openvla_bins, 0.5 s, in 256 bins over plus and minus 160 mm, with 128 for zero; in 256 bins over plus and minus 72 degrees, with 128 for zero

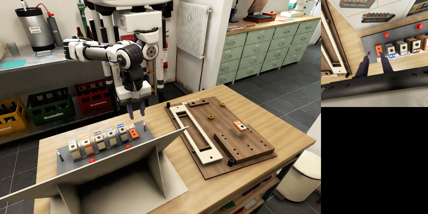R -89 27 652, 2 80 60, -90 28 -34, 33. Base. Camera 579, -1 -80 -60

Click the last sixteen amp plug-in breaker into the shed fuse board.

222 125 131 128 131 130 88 128 128 128
